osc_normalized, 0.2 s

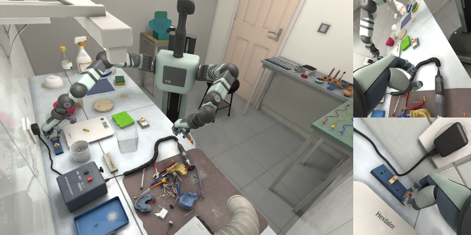R 650 -485 24, 0 0 -100, 71 -70 0, 9, tips 13 23 104, 13 53 105, 5 37 56, -8 34 50. L 554 112 114, 0 0 -100, 35 94 0, 24, tips 12 -21 105, 20 -58 105, 5 -58 105, -8 -34 55. Base. Camera 1197 128 728, -78 -6 -62, -16 98 11

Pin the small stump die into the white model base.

[-0.002, 0.000, 0.023, 0.000, 0.000, 0.000, 1.00, 0.000, 0.000, 0.000, 0.000, 0.000, 0.000, 0.000, 0.000, 0.000, 0.000, 0.003, -0.008, 0.000, 0.000, 0.000, 0.000, 0.000, 0.000, 0.40, 0.000, 0.000, 0.000, 0.000, 0.000, 0.000, 0.000, 0.000, 0.000, 0.000, 0.000, 0.000, 0.000, 0.000, 0.000]
